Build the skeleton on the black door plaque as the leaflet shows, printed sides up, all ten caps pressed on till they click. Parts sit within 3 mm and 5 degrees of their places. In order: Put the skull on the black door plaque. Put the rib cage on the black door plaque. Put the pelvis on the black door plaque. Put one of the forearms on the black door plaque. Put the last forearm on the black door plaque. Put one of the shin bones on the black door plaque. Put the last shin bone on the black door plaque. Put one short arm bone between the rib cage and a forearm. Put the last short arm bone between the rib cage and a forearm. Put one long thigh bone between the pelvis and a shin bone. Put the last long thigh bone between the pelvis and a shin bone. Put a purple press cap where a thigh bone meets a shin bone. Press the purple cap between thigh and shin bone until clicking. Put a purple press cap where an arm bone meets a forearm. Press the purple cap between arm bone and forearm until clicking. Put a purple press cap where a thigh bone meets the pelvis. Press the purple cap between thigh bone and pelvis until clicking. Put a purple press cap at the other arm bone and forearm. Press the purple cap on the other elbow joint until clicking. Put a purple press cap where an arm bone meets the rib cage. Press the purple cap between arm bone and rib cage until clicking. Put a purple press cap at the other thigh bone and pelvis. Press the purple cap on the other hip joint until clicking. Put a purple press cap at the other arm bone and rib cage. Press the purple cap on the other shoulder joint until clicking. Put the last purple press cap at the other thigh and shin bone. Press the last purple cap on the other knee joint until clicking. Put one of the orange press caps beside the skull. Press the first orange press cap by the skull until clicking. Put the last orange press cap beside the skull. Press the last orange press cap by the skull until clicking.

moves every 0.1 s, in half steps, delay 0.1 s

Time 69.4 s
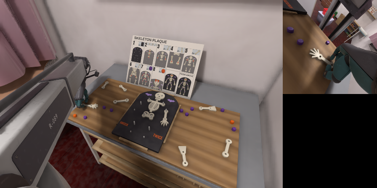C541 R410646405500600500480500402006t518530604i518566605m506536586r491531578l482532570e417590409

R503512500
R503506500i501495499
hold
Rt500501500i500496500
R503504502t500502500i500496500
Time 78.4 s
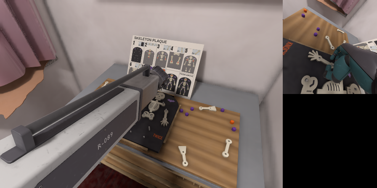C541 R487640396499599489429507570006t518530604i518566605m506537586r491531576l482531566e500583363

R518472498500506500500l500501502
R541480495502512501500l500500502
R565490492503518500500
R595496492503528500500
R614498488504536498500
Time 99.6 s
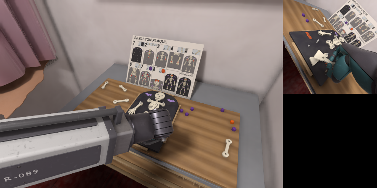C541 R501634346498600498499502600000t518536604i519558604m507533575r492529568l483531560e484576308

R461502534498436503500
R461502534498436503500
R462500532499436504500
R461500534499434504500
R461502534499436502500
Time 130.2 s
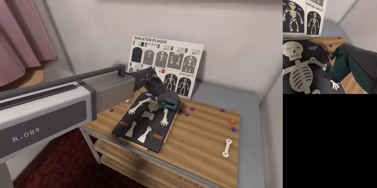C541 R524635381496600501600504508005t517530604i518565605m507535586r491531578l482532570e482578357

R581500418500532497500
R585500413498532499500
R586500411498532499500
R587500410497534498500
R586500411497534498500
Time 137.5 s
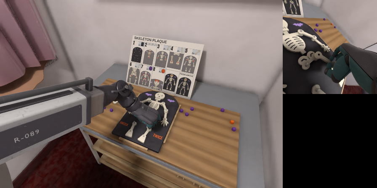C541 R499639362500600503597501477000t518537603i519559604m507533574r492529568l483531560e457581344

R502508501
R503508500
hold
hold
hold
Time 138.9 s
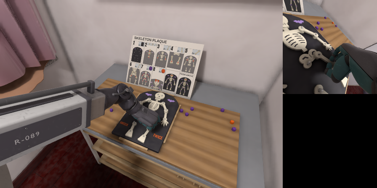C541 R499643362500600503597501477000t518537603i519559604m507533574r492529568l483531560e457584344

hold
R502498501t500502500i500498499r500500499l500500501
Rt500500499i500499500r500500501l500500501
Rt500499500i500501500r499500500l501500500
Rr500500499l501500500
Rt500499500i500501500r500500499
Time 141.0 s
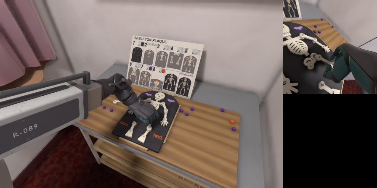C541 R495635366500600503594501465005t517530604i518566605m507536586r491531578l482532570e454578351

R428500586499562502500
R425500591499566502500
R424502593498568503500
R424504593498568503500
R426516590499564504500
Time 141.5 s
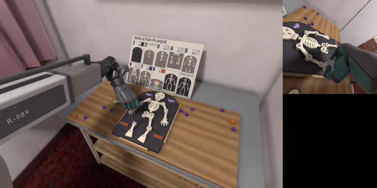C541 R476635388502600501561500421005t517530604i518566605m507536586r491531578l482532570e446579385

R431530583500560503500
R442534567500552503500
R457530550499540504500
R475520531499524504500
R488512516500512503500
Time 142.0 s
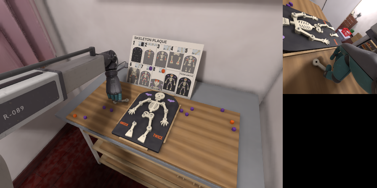C541 R459641408501600500516500401005t517530604i518566605m507536586r491531578l482532570e444585411

hold
hold
R503500500
hold
hold
R500510500
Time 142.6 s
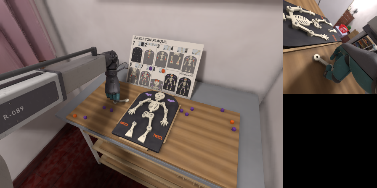C541 R458642410500600500511500401005t517530604i518566605m507536586r491531578l482532570e444587414

R498520499
R500526497
R501524498t500501500i500498499
R503520500t500505500i500495499
R503512500
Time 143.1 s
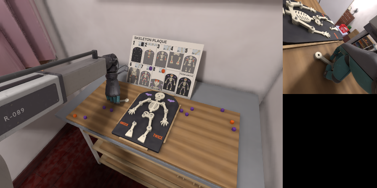C541 R457647410500600500511500401005t517530604i518565605m507536586r491531578l482532570e443591414

R503506500i500496499
R502506501i500496499
Rt500501500
Rt500502500
Rt500503500i500496500
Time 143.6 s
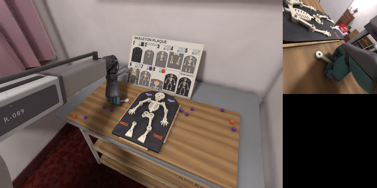C541 R457648409500600500511500401000t517536604i519561603m507536586r491531578l482532570e443592414

hold
Rt500499500i500500501
Rt500501498i500498499m500500498r500499497l501500499
Rt501502498m500498496r500499496l501499496
Rt501503499i501497499m500498496r500499496
Rm500498496r500499496l501499496
R502496501m500498496r500499496l501500496
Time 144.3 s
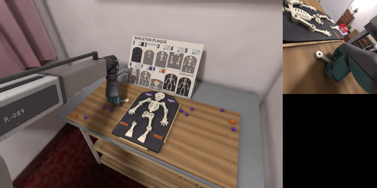C541 R457649409500600500511500401000t518537603i519560603m507534583r491531575l482531567e443592414

R503488502m500499496r500499496l501500496
R504478501i500497499m500499496r500499496l501500497
R503470500t500503499m500500497r500499496l501500498
R503460495500498500500i500497499m500500497r500500496
R507454490500494500500
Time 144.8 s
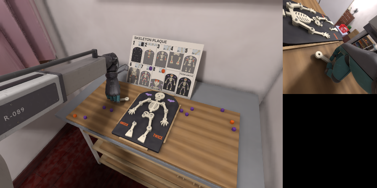C541 R457645410500600500511500401000t518537604i519559603m507533577r492529570l483531561e444589413

R517458476502488501500
R530466458502480501500
R544478435501472498500m500500499r500500497l501500500
R554488421501464498500
R561494411503458500500
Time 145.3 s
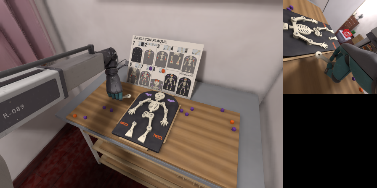C541 R465635399500600502528502404000t518537604i519559604m507533575r492529568l483531560e446579398

R565496406503456500500
R565498406501456498500
R560500413501458498500
R549508429501466498500
R537514445501476498500
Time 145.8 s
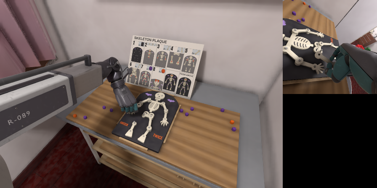C541 R480634376499600504562504422000t518537604i519559604m507533575r492529567l483531559e450578370

R524516466501484498500
R514510483
hold
R503502500500500500500
hold
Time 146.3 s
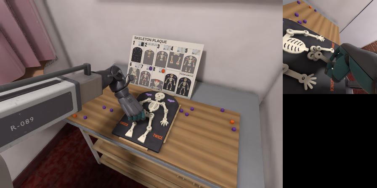C541 R484637370499600504569504428000t518537604i519559604m507533575r492529567l483531559e451579364

hold
R501500498
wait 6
R503506500501500498500
R503510500501500496500
R503510500
R503508500501500498500
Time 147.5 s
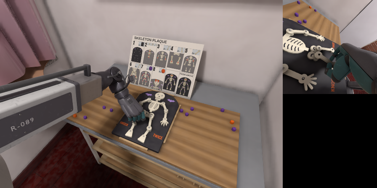C541 R484638370500600505569503428000t518537604i519559604m507533575r492529567l483531559e451581364

R503508500
R501508498
R501508498
R503508500
hold
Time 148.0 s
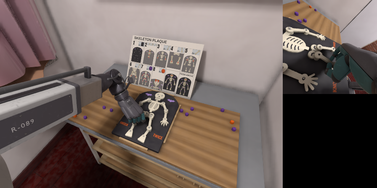C541 R484640369501600505569503428000t518537604i519559604m507533575r492529567l483531559e451583363

hold
hold
hold
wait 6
R503506500
R503510500
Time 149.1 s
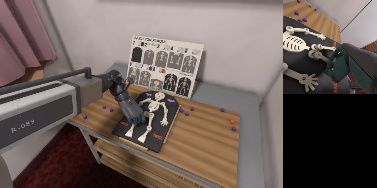C541 R485641369501600505569503428000t518537604i519559604m507533575r492529567l483531559e451583363

R503510500
R501508498
hold
hold
R503500500
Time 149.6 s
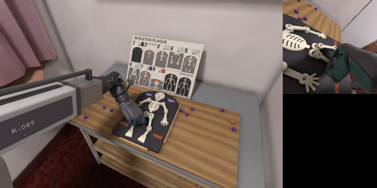C541 R485643369501600505569503428000t518537604i519559604m507533575r492529567l483531559e451585363

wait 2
Rt500502499i500498499r500500499
R503498500t500501500i500501500r500500501l499500500
Rt500499500r499500500l499500500
Rr500500499l501500500
Rt500499500i500501500r500500499l501500500
Rt500498500
Rt500494500i499505501m500500501r500500501l500500501
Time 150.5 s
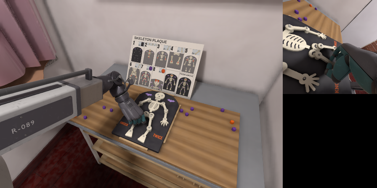C541 R485643369501600505569503428000t518536604i519560604m507533575r492529568l483531559e451584363

Rm500500505r500500503l500500504
Rm500502508r500500505
R503498500t500499500r500500505l500500506
R503492500m499503506r499501503l500500505
R502482501m499501503r499501503l500500505
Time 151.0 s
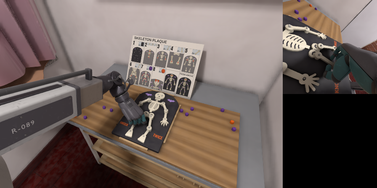C541 R485642369501600505569503428005t518530604i518565605m507534582r492529573l483531563e451584363

R500474500m500501503r500501503
R500472500t500498500i500502500m500501503
R497476500m500501502r500501502l500501502
R488482503
R465488507499498502500
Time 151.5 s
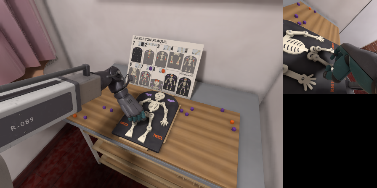C541 R484636370501600505569503428009t518528604i518567605m506536586r492531578l482531569e449579363

R440494511497496500500l500501502
R414498517497494500500
R393498522499492502500
R382498524499490502500
R376500525499490502500
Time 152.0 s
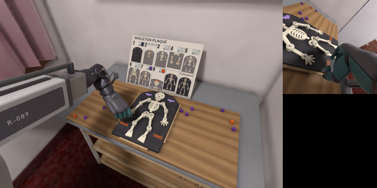C541 R466635373501600504572502431009t518528604i518567605m506536587r492531579l482532570e434578365

R374502525496492502500
R376506525496492502500
R379520524498492503500
R390530522498492503500
R411532517498494503500
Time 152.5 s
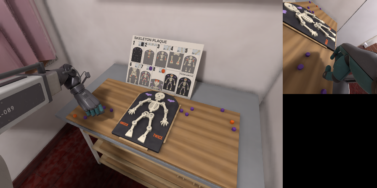C541 R433636380502600501578500437009t518528604i518567605m506536587r492531579l482532570e406579370

R436526513499496504500
R464518506
R485510504
R496504502
hold
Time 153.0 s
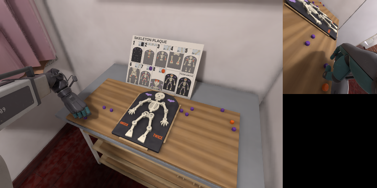C541 R418642382500600500580500440009t518528604i518567605m506536587r492531579l482532570e394584372

hold
hold
hold
R500512500498498499500
R498522499
R500526500
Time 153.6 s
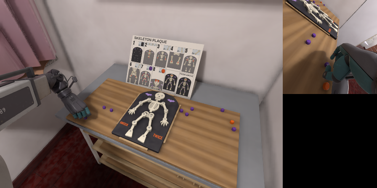C541 R417644383500600500580500440009t518528604i518567605m506536587r492531579l482532570e394585372

R501524498t500502500i500499500
R503520500t500505500i500496500
R502512501
R502506501i501495500
Rt500502500i501495500
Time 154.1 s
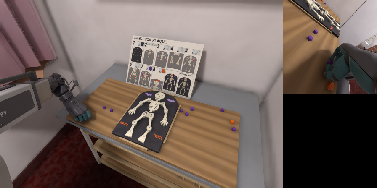C541 R417648382501600500580499440004t518532604i518565605m506536587r492531579l482532570e393590373

Ri501495499
R502504501t500502500i500495499
Rt500499499i500499499
Ri500499499m500499498r500500497l500500499
Rt500501499i500498499m500499497r500499496l501500498
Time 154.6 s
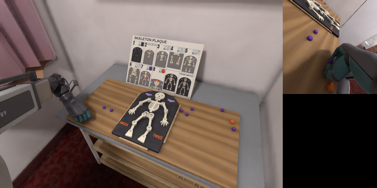C541 R417649382501600500580499440002t518532604i518562604m506536586r492531578l482532570e393590373

Rt500501500m500499496l501500497
Rm500499497r500499496
R500494500
R500488500
R503478500m500500499l501500500
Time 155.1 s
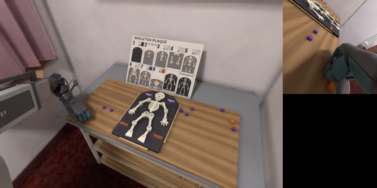C541 R417648383501600500580499440000t518533604i518561604m506535582r492530574l482532566e393589373

R504470501
R508460499
R512454497
R533458492
R557470486
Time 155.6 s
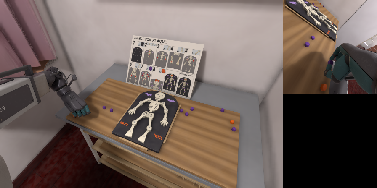C541 R418638382500600500580500440000t518533604i518561604m507535582r492530574l483532566e394582372

R583482481
R602490475
R617496471500500500500
R623498470
R624500468
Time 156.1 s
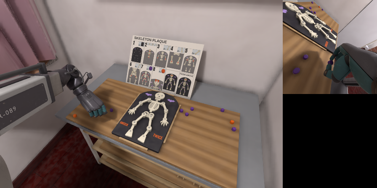C541 R443635376499600500580500440000t518533604i518561604m507535582r492530574l483532566e412578367

R624500468
R621500469
R613502473
R594506476
R572512483
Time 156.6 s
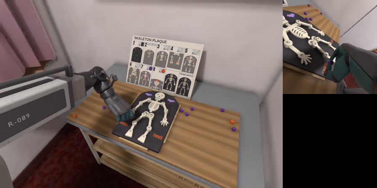C541 R473635368499600500580501440000t518533604i518561604m507535582r492530574l483532566e437578360

R544512490
R523510495
hold
hold
hold
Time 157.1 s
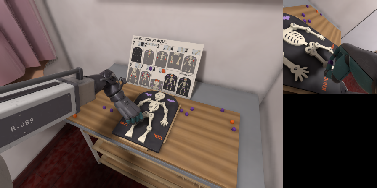C541 R481637366500600500580500440000t518533604i518561604m507535582r492530574l483532566e446580358

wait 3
R503506500
R504510501
R504510501
R503510500
R501508498
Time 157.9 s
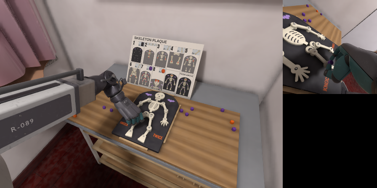C541 R482638366500600500580500440000t518533604i518561604m507535582r492530574l483532566e446581359

R501508498
R503506500
R503506500
hold
hold
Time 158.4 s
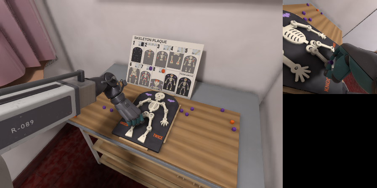C541 R482640366500600500580500440000t518533604i518561604m507535582r492530574l483532566e446583359

hold
Ri500499500r500500499
Ri500499500r500500501l501500500
Rt500499500i500501500r499500500l499500500
Rr500500499l499500500
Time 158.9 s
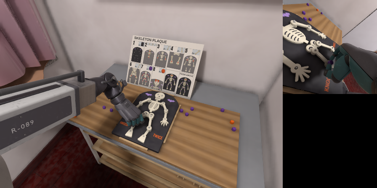C541 R482640366500600500580500440000t518533604i518561604m507535582r492530575l483532566e446583359

Rt500498500i500502500r500500499l501500500
Rt500498500l501500500
Rt500497500i499502500
Rt500498500i499502500m500500502r500500501l500500502
R502498501t500499500i500502501m500501503r500501503
R502492501l500501503
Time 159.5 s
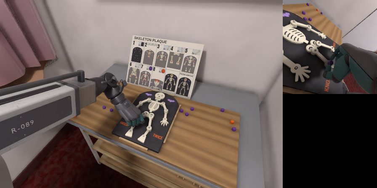C541 R482640366500600500580500440006t518529604i518565605m507535583r492531575l482531567e446583359

R499486502m500501503
R496480502r500500501l500501502
R491482506l500501502
R482490512m500500501
R482500512
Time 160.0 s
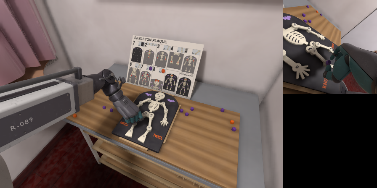C541 R480636367500600500580500440007t518529604i518565605m507536586r492531578l482532569e445580359

R490508507l500500501
R500510503
R503512500
R503516500i499501501
R503518500i499503502
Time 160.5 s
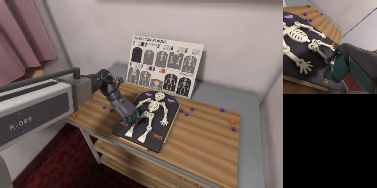C541 R478638368501600500580499440006t518529604i519564603m507536586r492531578l482532570e442581361

R502518501500500503500
R502516501i498505504
Ri498507506
Ri498508507
Ri497509507
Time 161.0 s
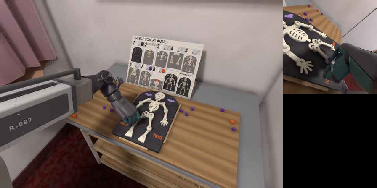C541 R478639368501600500580499440005t518529604i519562601m507536586r492531578l482532570e443581361

Ri497510508
Ri497511508
Ri497512509
Ri497513509
Ri496514509
R501508498i496515509
R501494498
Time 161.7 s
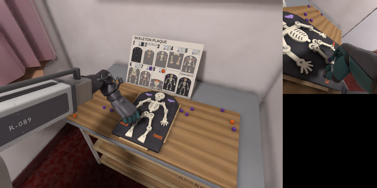C541 R478638368501600500580499440005t518529604i519562603m507536586r492531578l482532570e443581361

R509488494i497514507
R522494486i497513505
R523506485i500502500
R517518490i502492495
R509522494i502490494
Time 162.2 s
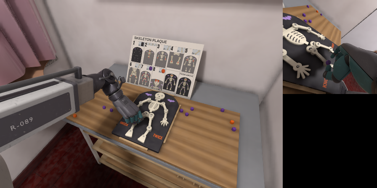C541 R480637367500600500580500440012t518529604i516577611m507536586r492531578l482532570e445580359

R506518499i501492496
R503510500
hold
hold
Ri501497499
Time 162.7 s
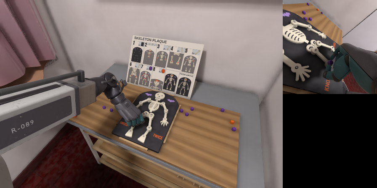C541 R481640366500600500580500440007t518529604i518566605m507536586r492531578l482532570e446583359

Rt500502500i501495499
Ri501495499
Rt500504500i500495499
Ri499500500
Rt500503500i500501500
Rt500499499i500498499
